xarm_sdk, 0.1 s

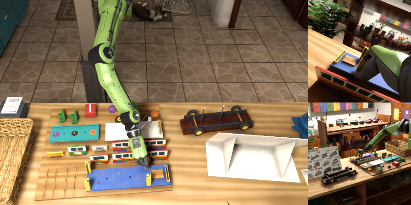R 204 -788 66, 27 -18 -94, 6 -98 21, 5, tips 15 33 124, 15 61 125, 7 45 63, -10 43 56. Base. Camera 159 -1485 1172, 6 70 -72, 100 -4 4
arm.set_servo_cartesian([203.5, -788.2, 65.8, 167.6, -14.8, 6.6])
arm.set_gripper_position(46)
arm.move_thumb(15.2, 32.7, 123.8)
arm.move_index(15.5, 60.9, 125.0)
arm.move_middle(6.6, 44.9, 62.6)
arm.move_ring(-10.4, 43.1, 55.7)
base.move(0.0, 0.0, 0.0)

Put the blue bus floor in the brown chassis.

arm.set_servo_cartesian([203.4, -788.4, 66.6, 167.7, -14.7, 6.5])
arm.set_gripper_position(0)
arm.move_thumb(16.2, 42.6, 120.9)
arm.move_index(17.5, 50.9, 122.0)
arm.move_middle(6.5, 44.9, 63.1)
arm.move_ring(-10.7, 42.3, 56.4)
